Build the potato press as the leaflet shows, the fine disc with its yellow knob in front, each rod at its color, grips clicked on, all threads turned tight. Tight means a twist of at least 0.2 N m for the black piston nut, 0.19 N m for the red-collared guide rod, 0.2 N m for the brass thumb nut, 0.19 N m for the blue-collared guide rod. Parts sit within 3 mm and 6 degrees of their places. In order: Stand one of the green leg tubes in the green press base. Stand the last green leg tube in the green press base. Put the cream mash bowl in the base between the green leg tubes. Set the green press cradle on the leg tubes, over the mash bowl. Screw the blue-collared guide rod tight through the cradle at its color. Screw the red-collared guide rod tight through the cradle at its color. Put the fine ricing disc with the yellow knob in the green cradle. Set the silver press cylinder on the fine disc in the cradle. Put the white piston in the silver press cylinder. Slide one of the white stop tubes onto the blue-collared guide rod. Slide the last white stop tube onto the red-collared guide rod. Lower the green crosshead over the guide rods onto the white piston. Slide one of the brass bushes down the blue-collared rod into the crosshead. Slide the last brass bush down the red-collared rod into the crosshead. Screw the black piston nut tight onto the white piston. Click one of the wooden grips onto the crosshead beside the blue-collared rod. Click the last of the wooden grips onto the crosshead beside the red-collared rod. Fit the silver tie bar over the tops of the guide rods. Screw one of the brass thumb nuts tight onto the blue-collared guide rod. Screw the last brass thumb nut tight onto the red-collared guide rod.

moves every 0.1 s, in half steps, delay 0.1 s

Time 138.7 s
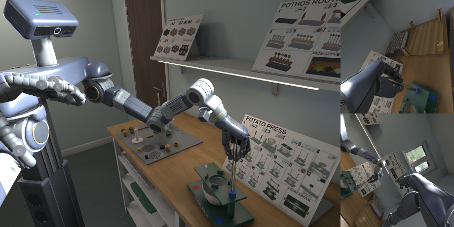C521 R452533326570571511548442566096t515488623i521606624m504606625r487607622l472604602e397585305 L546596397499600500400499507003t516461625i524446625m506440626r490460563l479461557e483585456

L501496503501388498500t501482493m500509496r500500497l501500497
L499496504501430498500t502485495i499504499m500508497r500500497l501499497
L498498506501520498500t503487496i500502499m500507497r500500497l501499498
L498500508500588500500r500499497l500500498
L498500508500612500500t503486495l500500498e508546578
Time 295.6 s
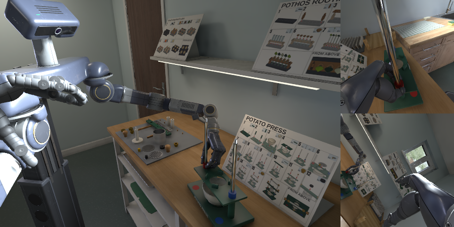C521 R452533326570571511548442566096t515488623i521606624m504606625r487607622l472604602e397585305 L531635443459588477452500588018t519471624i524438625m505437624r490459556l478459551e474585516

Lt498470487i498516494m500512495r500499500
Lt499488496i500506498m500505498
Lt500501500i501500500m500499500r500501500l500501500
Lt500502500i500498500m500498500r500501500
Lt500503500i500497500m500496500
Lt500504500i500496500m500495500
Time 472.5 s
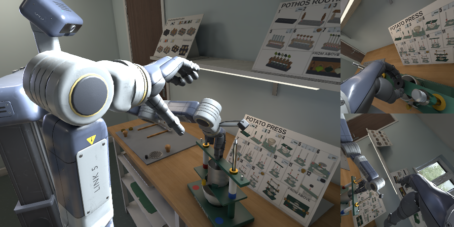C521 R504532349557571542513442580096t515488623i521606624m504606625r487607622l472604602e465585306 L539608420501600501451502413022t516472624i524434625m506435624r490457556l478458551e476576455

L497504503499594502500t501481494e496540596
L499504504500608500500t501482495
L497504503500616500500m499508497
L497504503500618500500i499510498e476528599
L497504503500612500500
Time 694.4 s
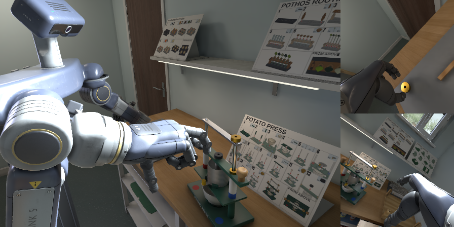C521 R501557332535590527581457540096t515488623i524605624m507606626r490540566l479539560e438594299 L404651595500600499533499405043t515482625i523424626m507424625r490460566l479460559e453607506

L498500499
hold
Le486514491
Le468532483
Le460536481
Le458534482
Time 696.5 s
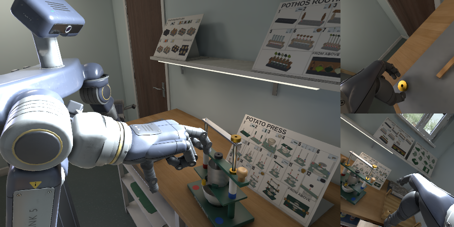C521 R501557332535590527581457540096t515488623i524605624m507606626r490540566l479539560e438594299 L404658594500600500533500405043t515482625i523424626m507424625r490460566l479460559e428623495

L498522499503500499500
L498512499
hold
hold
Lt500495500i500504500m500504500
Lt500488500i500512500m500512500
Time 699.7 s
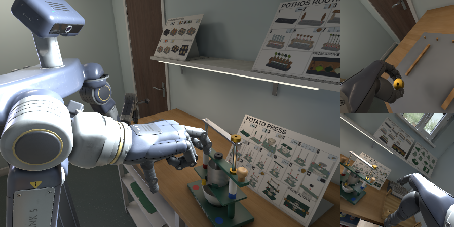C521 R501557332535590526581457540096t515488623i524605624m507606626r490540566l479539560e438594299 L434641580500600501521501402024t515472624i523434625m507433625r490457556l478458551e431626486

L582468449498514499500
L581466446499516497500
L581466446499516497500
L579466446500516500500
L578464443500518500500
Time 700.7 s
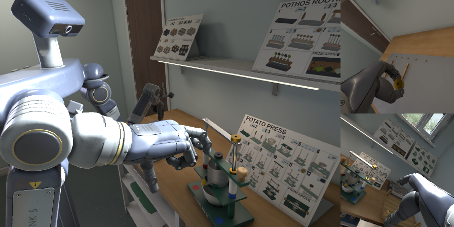C521 R501557332535590527581457540096t515488623i524605624m507606626r490540566l479539560e438594299 L481620546501600502487502401024t515472624i523434625m507433625r490457556l478458551e438625481

L566458433498520499500
L563458430500522500500
L561456429500522500500
L559456429498522499500
L555456428498522499500
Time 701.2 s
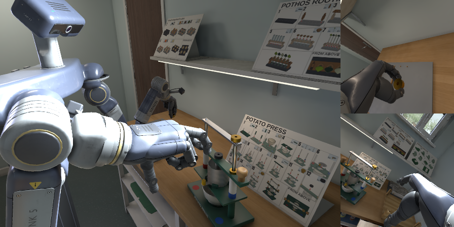C521 R501557332535590527581457540096t515488623i524605624m507606626r490540566l479539560e438594299 L499608527501600502467502406024t515472624i523434625m507433625r490457556l478458551e449621482

L551454426501522498500e554476476
L550452424501522498500e564472439
L548454419498524499500e565466418
L544454418498524499500e555464415
L539454418500522500500e545462420
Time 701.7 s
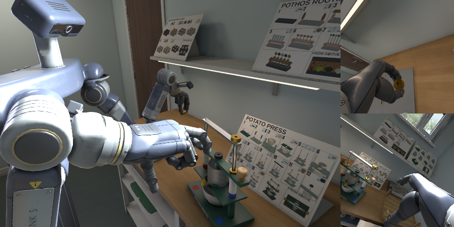C521 R501557331535590526581457540096t515488623i524605624m507606626r490540566l479539560e438594299 L513596504502600501447502415024t515472624i523434625m507433625r490457556l478458551e465612466

L536454417500522500500e538460424
L532454416500522500500e531458426
L530454415501522498500e522458427
L529456413501520498500e514458431
L525458411500520500500e510458432
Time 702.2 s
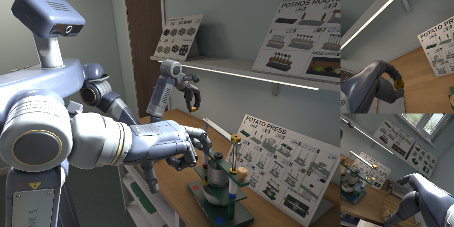C521 R501557331535590527581457540096t515488623i524605624m507606626r490540566l479539560e438594299 L523583480503600501431503428024t515472624i523434625m507433625r490457556l478458551e472601446

L521458410500520500500e500454422
L518462407499520497500e487452412
L516466406499518497500e477452410
L513472409500516500500e467452414
L511478415500514500500e462454422
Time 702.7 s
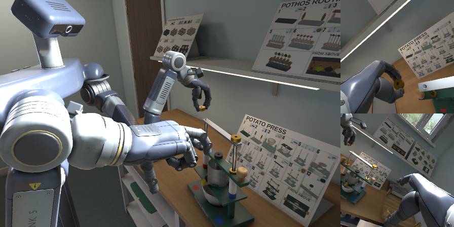C521 R501557331535590527581457540096t515488623i524605624m507606626r490540566l479539560e438594299 L529574454503600500419502442024t515472624i523434625m507433625r490457556l478458551e468588422

L509488434501510498500e463466439
L506498456501506498500t499490498e469478458
L501508477e476492475
L498516493e483502488
L497512501
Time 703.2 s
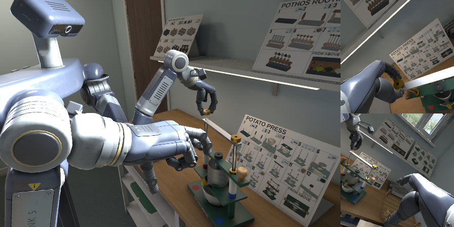C521 R501557331535590527581457540096t515488623i524605624m507606626r490540566l479539560e438594299 L530575442503600500416503446024t514472624i523434625m507433625r490457556l478458551e460583412

hold
hold
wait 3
L496498505
hold
Lt501489497i500504499
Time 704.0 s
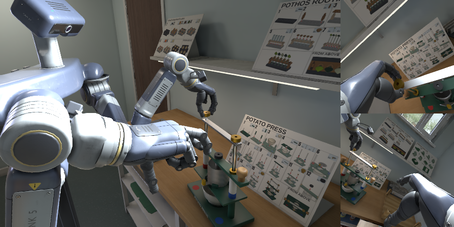C521 R501557331535590527581457540096t515488623i524605624m507606626r490540566l479539560e438594299 L530575442504600500416503446024t514472624i523434625m507433625r490457556l478458551e460584412

hold
hold
L497502501499502502500
L497506501
L497506501497500501500
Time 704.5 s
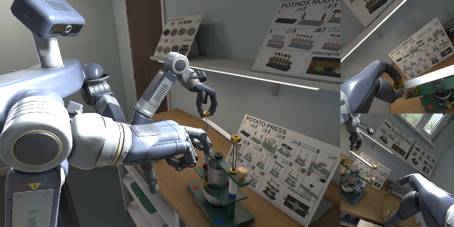C521 R501557331535590527581457540096t515488623i524605624m507606626r490540566l479539560e438594299 L530576442503600500415502447024t515472624i524434625m507432625r490457556l478458551e460584412

L497506501
L497506501
L497506501
L497504501
L497504503
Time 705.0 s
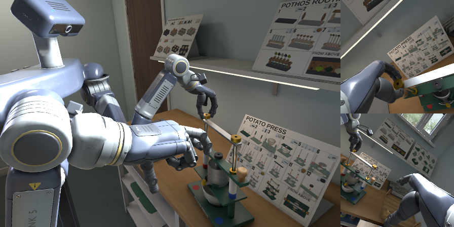C521 R501557331535590527581457540096t515488623i524605624m507606626r490540566l479539560e438594299 L531578442502600499416501446023t515472624i524434625m507432625r490457556l478458551e459585412

hold
L497500501
Lt502489498
hold
L497500501499508502500t502492498i499503499m499505498
L497502501499550502500t500497499i500501499m500502499
L496502501500594500500t499500500i500501500m501500500
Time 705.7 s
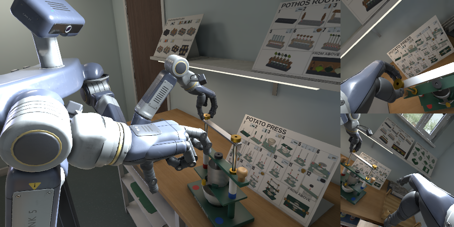C521 R501557331535590527581457540096t515488623i524605624m507606626r490540566l479539560e438594299 L530578442501600499412501453023t515472624i524434625m506432625r490457556l478458551e460585412

L495502503500612500500t499500500m501500500
L494500504500614500500t500499500i500499500r500503510l501503509e548466526
L496498507498606499500t500494499i499501500m499503499l501503508e548452522
L496498507498596499500t500489497i499503499m499505498r500501504l500501503e538422506
L498500508500594500500r500500497l501500497e522368484
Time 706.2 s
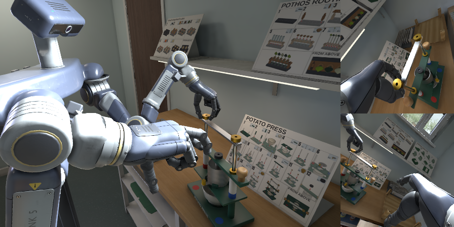C521 R501557331535590527581457540096t515488623i524605624m507606626r490540566l479539560e438594299 L530578442499600498414500550025t517472625i524434625m506431625r490460564l479461558e471573417

Re500502500 L498500506500598500500t498491498i500504499m500505499r500500497l501499497e517330493
L497500503500602500500t498491498i500505499r500500497l501499498e516330522
L497498503500596500500t498489497m500506499r500499497l500499498e515360545
L499496502501558498500t499490497l500500498e510424535
Lt499491498i499502499m500504499r500499497l500500498
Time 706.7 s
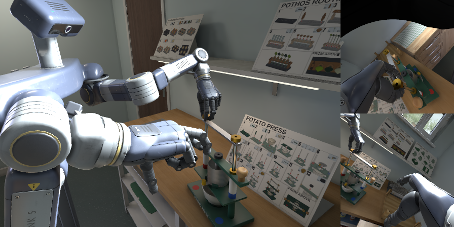C521 R501557332535590527581457540096t515488623i524605624m507606626r490540566l479539560e438594299 L530578443498600499484501599023t516472624i524435625m506432625r490459559l479460554e475536422

L496498499501502498500t498493499m500503499l500499498
Lt498495499i499502500r499499499l500499499
L497498501i500501500m500502499r500500501l500499501
Lt499496499r500500501l500500501
Lt500499500i500500499m500501500r501500500
Lt500501500i500499500m500499500r500500499l500500499
Lt500502500i500498500m500497500
Lt500503500i500496500m500496500
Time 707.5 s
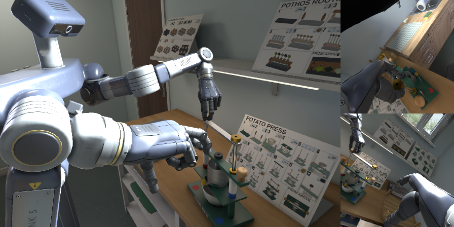C521 R501557331535590527581457540096t515488623i524605624m507606626r490540566l479539560e438594299 L530578442499600499487501599027t516474625i524434625m506431625r490458557l478459552e474536422

Lt500506500i500494500m500494500r500500501l501501501
Lt499506499m500497500r500501502l501501504
Lr500501506l500501503
Lt499501500i500498501
Ll500500502
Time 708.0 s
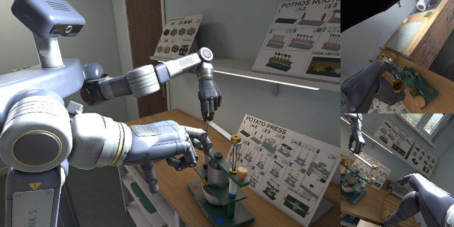C521 R501557331535590527581457540096t515488623i524605624m507606626r490540566l479539560e438594299 L530578442499600499487501599039t515481624i524428625m506426625r490459561l478460555e474536422

L499498502500486500500i500499500r500500502
L501496503503446499500r500500502e479518468
L501496503503412497500r500500502l500500502e460534443
L499496502501398498500r500500502e448542434
L497496501500396500500l500500502
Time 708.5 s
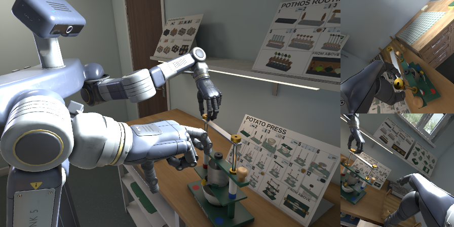C521 R501557332534590527581457540096t515488623i524605624m507606626r490540566l479539560e438594299 L531578443500600500443500582039t515480625i524426625m506426625r490459565l478460557e467542411

L497498501500396500500
L497500503502396501500e428544445
L497500503502396501500l501501501
L497500501500396500500
L497500501500398500500e462558481
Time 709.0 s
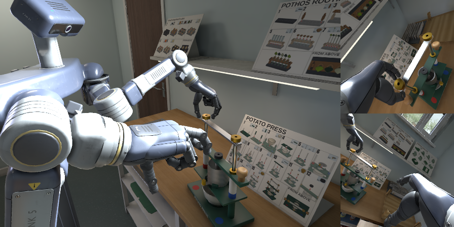C521 R501557331535590527581457540096t515488623i524605624m507606626r490540566l479539560e438594299 L530578442499600499400499496039t515480625i524426625m506426625r490459566l479461559e449555398

L499500502502408501500
L499498502502446501500
hold
L497500503500498500500
L497500503
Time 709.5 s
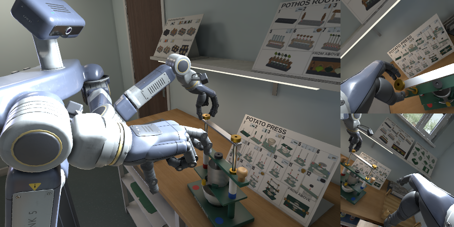C521 R501557331535590527581457540096t515488623i524605624m507606626r490540566l479539560e438594298 L531577442500600500416500446039t515480625i524426625m506426625r490459566l479461560e447562398

hold
L497500501500496500500t500498499m500501499
L497500501500478500500t500499500i500501500m500501500e503502503
L497500501500460500500t500494500i500504500m500505500
L497500503500454500500t500496500
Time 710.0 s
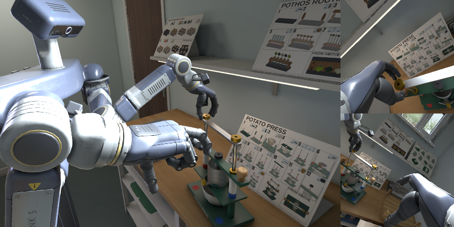C521 R501557331535590527581457540096t515488623i524605624m507606626r490540566l479539560e438594299 L531577442500600500423500437037t515479624i524427625m506427625r490459566l479461560e447563398

L497502503500452500500t500495500i500504500m500505500
L499500502500452500500t500497500i500504500m500504500
L499498502500468500500t500497499i500501500m500501500e516496508
L497500503499526502500t501493498i500501499m500502499r500500498l500500498
L497502503497584501500t501489497i499503499m500504498r500500497e471486484
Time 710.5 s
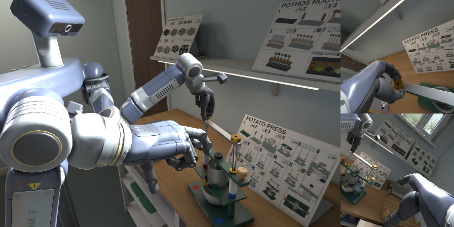C521 R501557331535590527581457540096t515488623i524605624m507606626r490540566l479539560e438594299 L531578442500600500448500415027t515474624i524432625m506432625r490459566l479461560e450564399

L494500504498604499500l501500497
L496500505501602498500t499490498m500505499r500500497e494454494
Re503504499 L498500506501602498500t498491498i500503499m500506498r500500497l501499497e519456506
L498500506501604498500
L500500506500608500500r499500497l500500498
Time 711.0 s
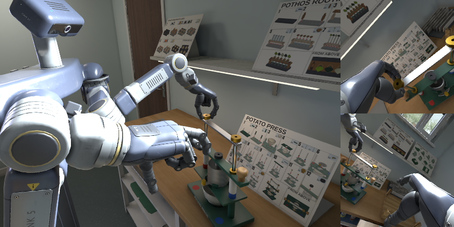C521 R501557331535590527581457540096t515488623i524605624m507606626r490540566l479539560e438594299 L530578442499600500400499494024t517472624i523433624m506433625r491460561l480460555e451553399

L500500506498614499500t497491498l500500498
L500500506498616499500i500502500m500505499r500499497l500500498e580448564
L501498504498616499500e574448570
L501498504t498495499i500501500m500502499r500500499
L501498504498470499500t500499500i500500499m500500499r500501501l500500501
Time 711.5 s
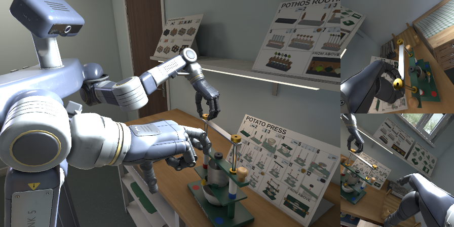C521 R501557332535590527581457540096t515488623i524605624m507606626r490540566l479539560e438594299 L530578443499600501443499582024t517473624i524434625m506433625r490459558l479460553e469541413

L499498502500404500500t500502500i500499500m500498500e443540443
L496498499501386498500t500503500i499498500m500497500
L494498500501386498500t500503500i499497500m500496500
L496498501500390500500i500498500
L499498502500394500500t498496500i500502501m500504501r500500507l500501506
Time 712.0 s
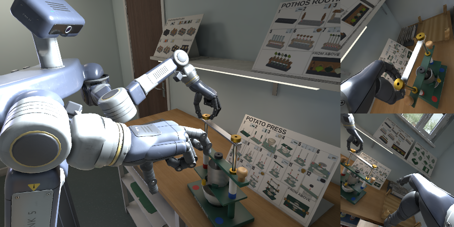C521 R501557331535590527581457540096t515488623i524605624m507606626r490540566l479539560e438594299 L530578442499600500400499508032t517476624i523430624m506429625r490460559l479460553e451555399

L501500503500398500500i500502501m500504501
L499500502500398500500i500503501m500504501e490540499
L497500501502394501500i500500499m500500499
L500498500502402501500t502493498i500502499m500501498r500499499l501499499
L499500502500474500500t502489497i500504499m500505498r500500497l501500497e509504505
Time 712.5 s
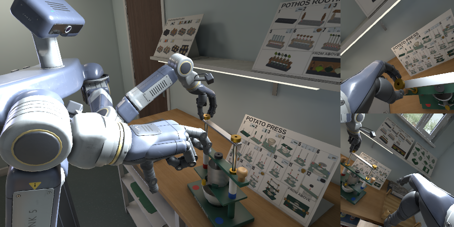C521 R501557331535590527581457540096t515488623i524605624m507606626r490540566l479539560e438594299 L530578442500600500439500421027t514474625i524432625m506432625r490460566l478461559e451565400

L497502503500560500500l501500497
L494500504500598500500t501490498r500500497l501500497e477476486
L494500506500602500500m500505499r500500497
L496502505500602500500t498491498i499503499l500500498e519466506
L498502506500604500500t497492498i499504499m500506498r499500497l500500498
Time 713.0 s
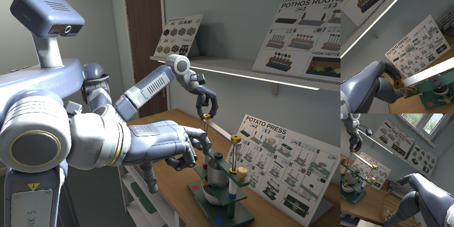C521 R501557331535590527581457540096t515488623i524605624m507606626r490540566l479539560e438594299 L530578442499600500404499470023t517471624i524434625m507432625r491460561l480461555e449559398

L500502506498608499500t496492498l500500498
L500500506498612499500t496491498r500499497l500499498e573444547
L500500506498616499500e577446559
L500502506498616499500e571434567
L500500506498580499500t498494498i500501499m500503499e545446550
